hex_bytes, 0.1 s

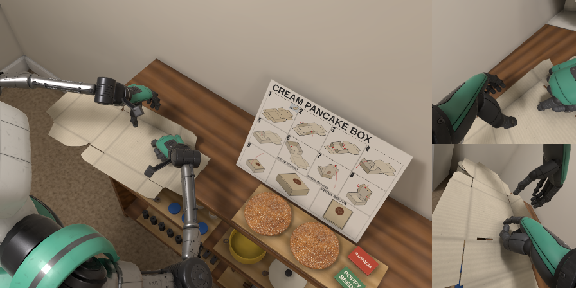R -159 1188 761, -8 99 13, -47 -16 87, 0, tips 33 78 94, 29 110 121, 5 40 64, -10 38 59, -22 37 55. L -220 1096 869, 0 100 1, -63 1 -78, 74, tips 15 -1 124, 21 -90 126, 4 -88 126, -14 -90 122, -27 -90 109. Base. Camera 1948, 0 82 57, 100 0 0

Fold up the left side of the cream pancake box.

800800800800800800FFF8008008008008008008008008008008008008008008007FC91E80087C80779F38A800800800800800800800800800800800800800800800800800800
